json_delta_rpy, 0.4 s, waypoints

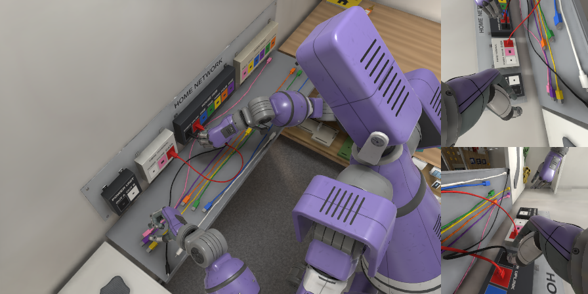R 566 30 141, 81 1 -59, -1 100 0, 9, tips 15 30 124, 16 64 125, 7 43 74, -10 40 66. L 488 374 150, 62 54 -57, -67 74 -4, 10, tips 15 -29 124, 15 -64 126, 7 -44 75, -10 -40 66. Base. Camera 100 543 1077, 35 -45 -82, -82 -58 -3

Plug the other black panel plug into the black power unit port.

{"right": {"position": {"x": -10.3, "y": -5.4, "z": 6.3}, "thumb": {"thumb_x": 0.3, "thumb_y": -0.2, "thumb_z": 0.0}, "index": {"index_x": -0.1, "index_y": -0.1, "index_z": 0.0}, "middle": {"middle_x": -0.1, "middle_y": 0.2, "middle_z": -0.7}, "ring": {"ring_x": 0.0, "ring_y": -0.3, "ring_z": -0.7}}, "left": {"position": {"x": -27.1, "y": 14.0, "z": -8.7}, "rotation": {"roll": -1.0, "pitch": 1.5, "yaw": 25.2}, "thumb": {"thumb_x": -0.6, "thumb_y": 0.0, "thumb_z": 0.0}, "index": {"index_x": -0.2, "index_y": 0.5, "index_z": -0.8}, "middle": {"middle_x": -0.4, "middle_y": 0.0, "middle_z": -0.3}, "ring": {"ring_x": 0.0, "ring_y": -0.1, "ring_z": -0.4}}, "base": {"forward": 0.2, "left": 0.0, "turn_left": 0.0}}
